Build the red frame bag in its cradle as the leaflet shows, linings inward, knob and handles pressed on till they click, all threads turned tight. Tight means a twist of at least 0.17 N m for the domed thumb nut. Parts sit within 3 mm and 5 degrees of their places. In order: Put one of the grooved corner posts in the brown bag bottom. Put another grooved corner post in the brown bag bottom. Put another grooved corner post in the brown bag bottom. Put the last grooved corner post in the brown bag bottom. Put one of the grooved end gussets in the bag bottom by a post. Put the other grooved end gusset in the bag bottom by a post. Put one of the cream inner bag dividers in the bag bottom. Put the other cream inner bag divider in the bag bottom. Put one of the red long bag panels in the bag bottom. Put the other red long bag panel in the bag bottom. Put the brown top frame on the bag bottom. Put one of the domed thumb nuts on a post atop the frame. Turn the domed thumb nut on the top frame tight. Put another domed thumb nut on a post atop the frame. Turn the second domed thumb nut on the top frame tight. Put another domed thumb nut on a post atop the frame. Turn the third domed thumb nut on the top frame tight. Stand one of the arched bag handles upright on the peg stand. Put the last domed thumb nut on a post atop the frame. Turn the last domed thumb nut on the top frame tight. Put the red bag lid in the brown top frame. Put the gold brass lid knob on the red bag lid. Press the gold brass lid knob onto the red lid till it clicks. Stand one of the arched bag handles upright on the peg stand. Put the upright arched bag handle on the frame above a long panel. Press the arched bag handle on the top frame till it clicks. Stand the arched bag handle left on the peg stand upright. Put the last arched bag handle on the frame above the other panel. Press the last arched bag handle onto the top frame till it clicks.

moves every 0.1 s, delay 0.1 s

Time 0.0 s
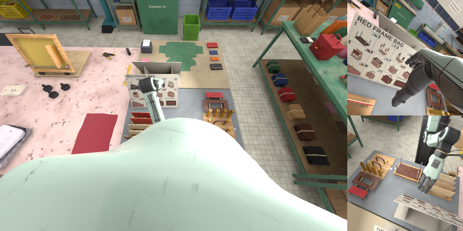C565 R469670374500600500520500598115t519487648i527625649m505626650r484626645e491660276 E512565

hold
E495490
E483467
E470441
E464428
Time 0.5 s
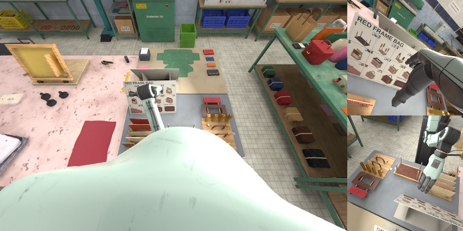C558 R461672370500600500515500599115t519487648i527625649m505626650r484626645e489662273 E508558

E469438
hold
hold
hold
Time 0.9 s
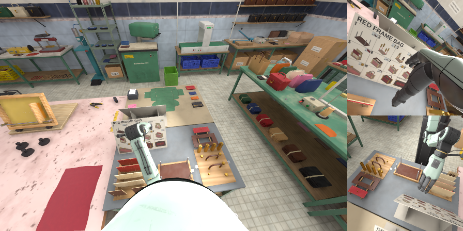C546 R447675363500600500504500600115t519487648i527625649m505626650r484626645e485666270 E502546

hold
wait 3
R500498500
R500492500e500492500
R500483500e500483500
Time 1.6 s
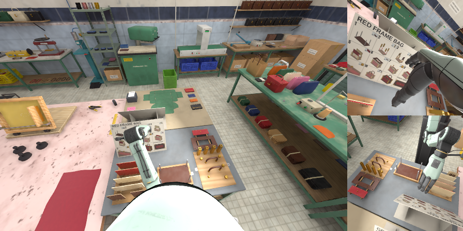C546 R447675363500600500504500600115t519487648i527625649m505626650r484626645e484665270 E502546

R500477500e500479500
R500477500e499479501
R500479500e500480500
R500485500e501481498
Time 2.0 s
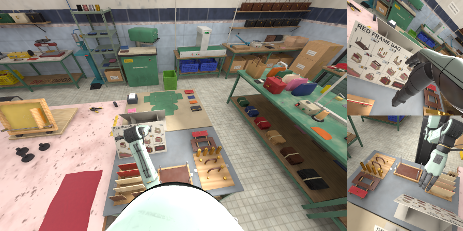C546 R447674363500600500504500600115t519487648i527625649m505626650r484626645e484664270 E502546

hold
R500499500
hold
hold
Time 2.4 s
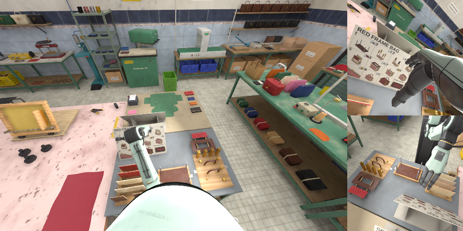C546 R447676363500600500504500600115t519487648i527625649m505626650r484626645e484666270 E502546

hold
B500500499
B500500495
B500500489
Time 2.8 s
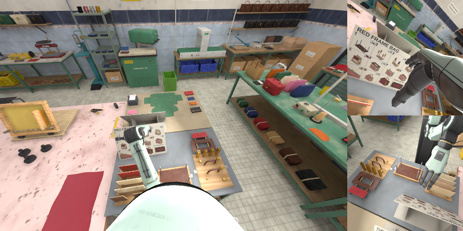C546 R447675363500600500504500600115t519487648i527625649m505626650r484626645e484666270 E502546

B500500482
B500500476
R501500500 B500500471
B500500466
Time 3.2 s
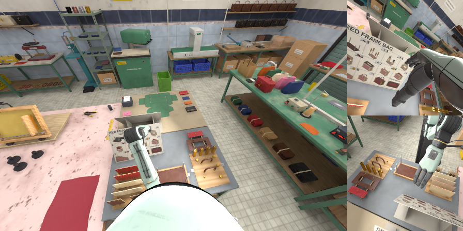C546 R447675363500600500504500600115t519487648i527625649m505626650r484626645e484666270 E502546

R501500500 B500500461
B500500457
B500500452
R501500500 B500500448
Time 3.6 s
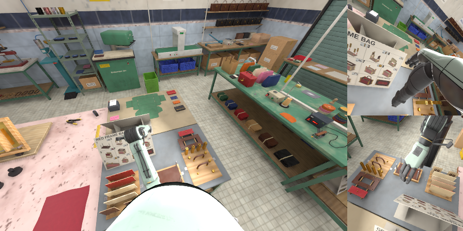C546 R447676363500600500504500600115t519487648i527625649m505626650r484626645e485666270 E502546

B500500444
B500500441
B500500438
B500500436
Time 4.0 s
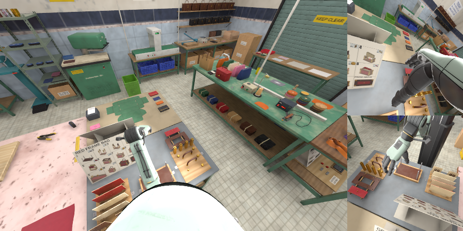C546 R447676363500600500504500600115t519487648i527625649m505626650r484626645e485666269 E502546

B500500434
B500500432
R501499500 B500500432
B500500431
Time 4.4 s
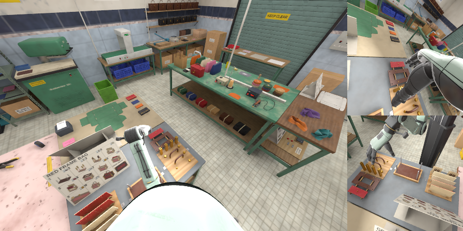C546 R447675363500600500504500600115t519487648i527625649m505626650r484626645e485666270 E502546

B500500431
B500500432
B500500434
B500500435
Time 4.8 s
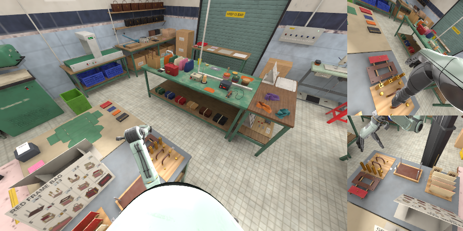C546 R447675363500600500504500600115t519487648i527625649m505626650r484626645e485666270 E502546

B500500437
B500500440
R499500500 B500500442
B500500446
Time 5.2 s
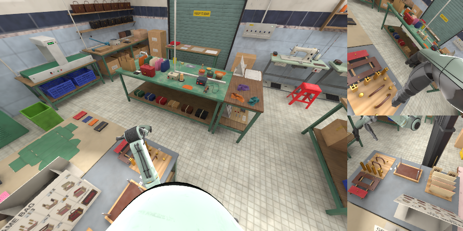C546 R447675363500600500504500600115t519487648i527625649m505626650r484626645e484666270 E502546

B500500450
B500500455
B500500459
B500500464
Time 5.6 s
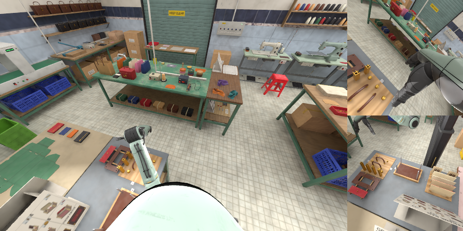C546 R447675363500600500504500600115t519487648i527625649m505626650r484626645e484666270 E502546

B500500469
B500500475
R499500499 B500500480
B500500486
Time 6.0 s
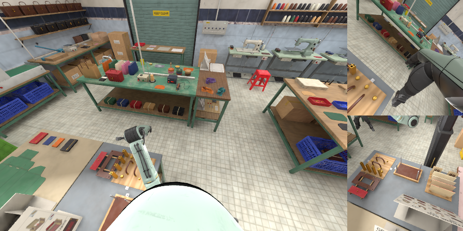C546 R447675363500600500504500600115t519487648i527625649m505626650r484626645e484666270 E502546

B500500492
R499500500 B501500497
B508500500
B520500500
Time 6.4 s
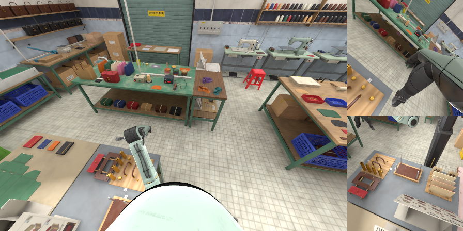C546 R447675363500600500504500600115t519487648i527625649m505626650r484626645e484666271 E502546

B531500500
B540500500
B548500500
B553500500
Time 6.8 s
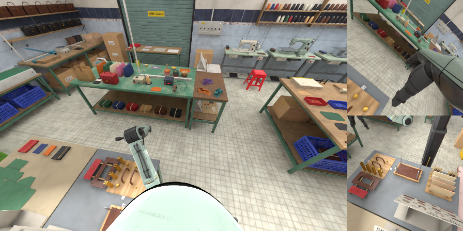C546 R447675363500600500504500600115t519487648i527625649m505626650r484626645e484666269 E502546

B555500500
B554500499
B550500499
B543500499
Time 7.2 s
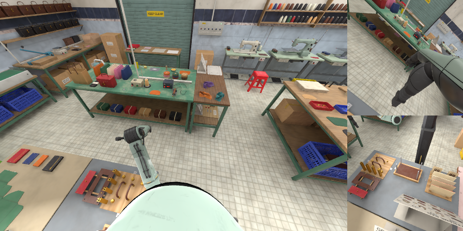C546 R447676363500600500504500600115t519487648i527625649m505626650r484626645e484666269 E502546

B534500500
B523500500
B512500500
B503500502
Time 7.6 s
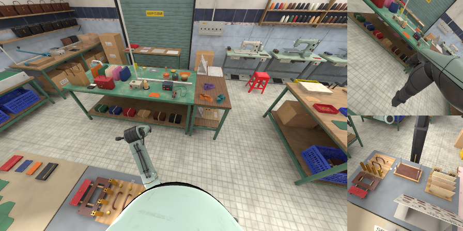C546 R447676362500600500504500600115t519487648i527625649m505626650r484626645e484666269 E502546

B499500506
B499500511
B500500517
B500500523
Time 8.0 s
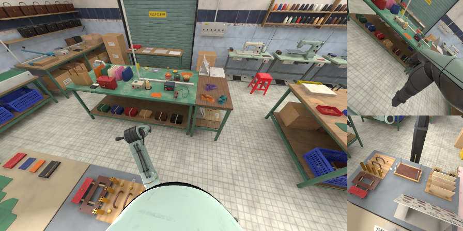C546 R447675363500600500504500600115t519487648i527625649m505626650r484626645e484666270 E502546

B500500528
B500500532
R499499498 B500500537
B500500542
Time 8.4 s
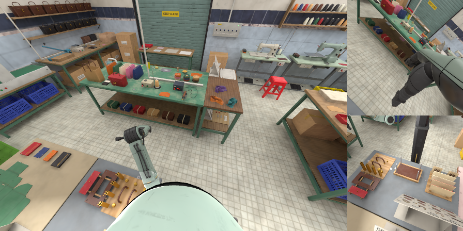C546 R446675363500600500504500600115t519487648i527625649m505626650r484626645e484666270 E502546

B500500546
B500500549
B500500553
B500500557
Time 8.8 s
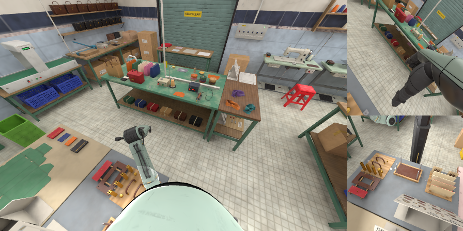C546 R446675363500600500504500600115t519487648i527625649m505626650r484626645e484666269 E502546

B500500560
B500500562
R499500500 B500500564
B500500566
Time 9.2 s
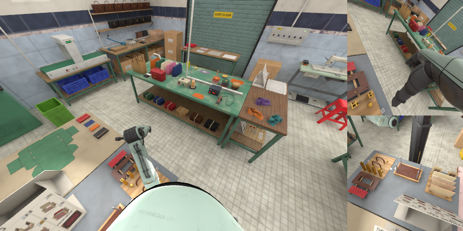C546 R446675363500600500504500600115t519487648i527625649m505626650r484626645e484666269 E502546

B500500568
B500500568
B500500569
B500500569
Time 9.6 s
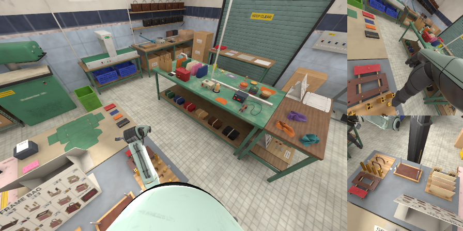C546 R446675363500600500504500600115t519487648i527625649m505626650r484626645e484666270 E502546

B500500569
B500500568
B500500567
B500500565
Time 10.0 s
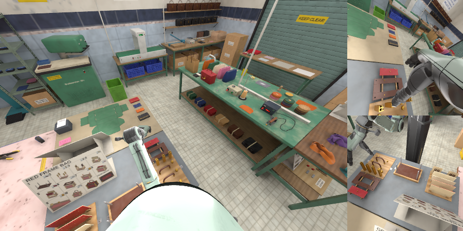C546 R446675363500600500504500600115t519487648i527625649m505626650r484626645e484666270 E502546

B500500563
B500500561
B500500559
B500500555
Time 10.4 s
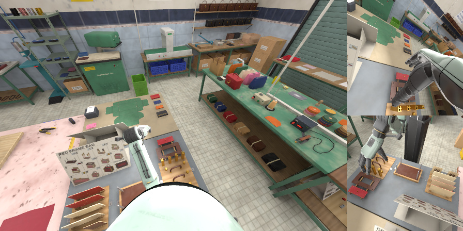C546 R446675363500600500504500600115t519487648i527625649m505626650r484626645e484666270 E502546

R501500500 B500500551
B500500548
B500500544
B500500539
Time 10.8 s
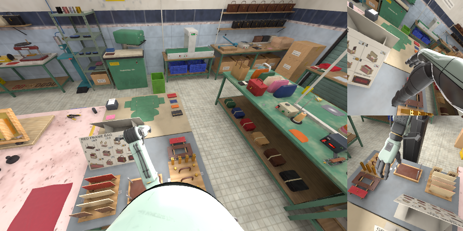C546 R446675363500600500504500600115t519487648i527625649m505626650r484626645e484666270 E502546

B500500535
B500500530
B500500525
R501500500 B500500520
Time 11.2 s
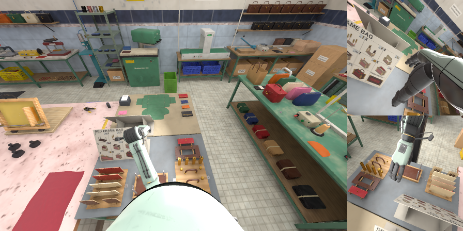C546 R446675363500600500504500600115t519487648i527625649m505626650r484626645e484666270 E502546

B500500515
R501500501 B500500509
hold
hold
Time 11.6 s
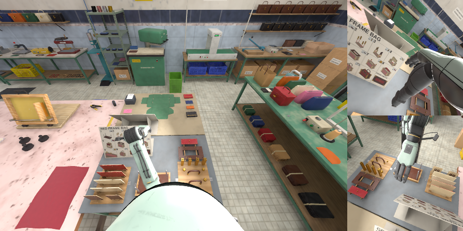C546 R447676363500600500504500600115t519487648i527625649m505626650r484626645e484666270 E502546

hold
E507500
E529500
E557500
E575500
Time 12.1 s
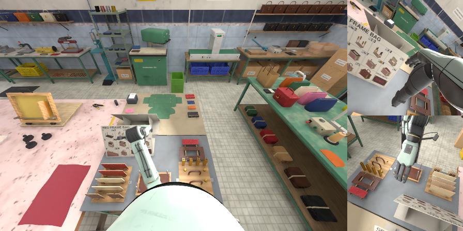C546 R455676366500600500511500599115t519487648i527625649m505626650r484626645e487666270 E506546

E573500
E550500
hold
hold
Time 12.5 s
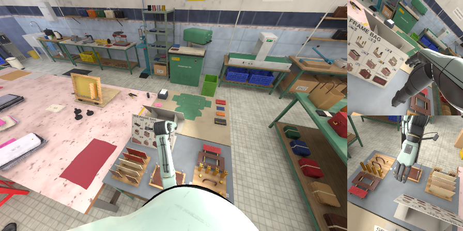C546 R495676373500600500538500592115t519487648i527625649m505626650r484626645e498666272 E522546

hold
hold
R499500500
hold
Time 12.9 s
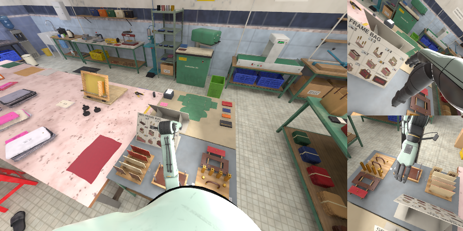C546 R497676373500600500540500592115t519487648i527625649m505626650r484626645e499666272 E523546

hold
Ri499500500m500492500r500498500
Ri496500500m500469494r500477500
Ri494500499m501440472r501439484
Ri494500499m502438446r502426449
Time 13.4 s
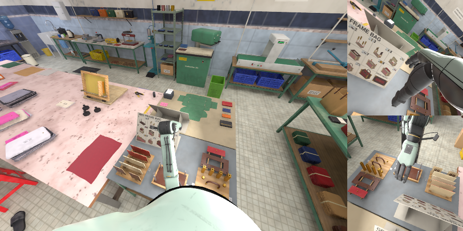C546 R497676373500600500540500592109t519487648i525625649m505605647r484612646e499666272 E523546

Rr502449438
Rr502482451
Rm501497492r501498483
Rm501499493r501500494
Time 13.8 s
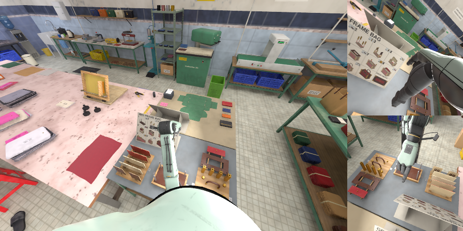C546 R497676373500600500540500592083t519487647i520625648m507553596r486548583e499666272 E523546

hold
hold
hold
hold
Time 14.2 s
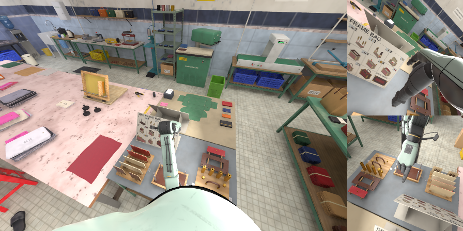C546 R497676373500600500540500592083t519487647i520625648m508552590r487548580e499666272 E523546

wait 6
R510503495500504499500t500503501i499490502
R521506489499508499500t500506501i499487502
R531510484499513498500t500509501i500485501
R538513480499517497500t500511500i500488500
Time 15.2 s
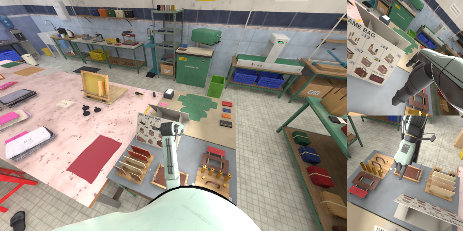C546 R506678368502600499550500586070t520493649i519612650m508552590r487548580e501667268 E523546

R543514478498518497500t500511500i500489500
R544514477498518497500t500511500i500490500
R544515477497519497500t500511500i500489500
R545515477497519497500t500511500i500489500
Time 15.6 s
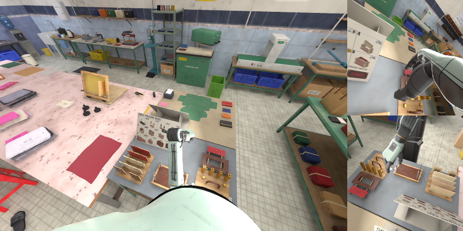C546 R525685358504600495572500569050t520506649i520599650m508552590r487548580e503668261 E523546

R545515477497519497500t500511500i500489500
R545515477497519497500t500511500i500490500
R545514478497519498500t500511500i500495500
R545515477496519498500t500510500i500496500
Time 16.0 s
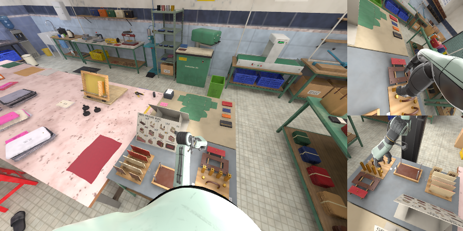C546 R545691348504599490589501546031t520520649i520587650m508552589r487548580e506669258 E523546

R545515477496519498500t500501500i500496500
R545514478497519498500t501511498i502483497m500500497r500501497
R545514478497519498500t500501500i500499500m499500500r499500500
R546515477496519498500i500502500m500500501
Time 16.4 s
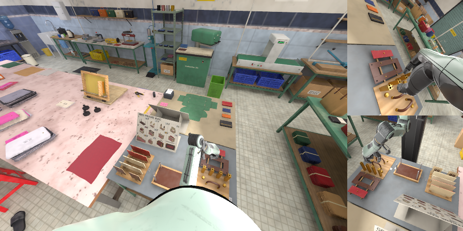C546 R564698337502599484598501518016t520529648i521576649m508552588r487549578e509669259 E523546

R546514477496519498500t499499501i499509502r500500502
R546514478496519499500
R546515478496519499500
R545516478496519499500
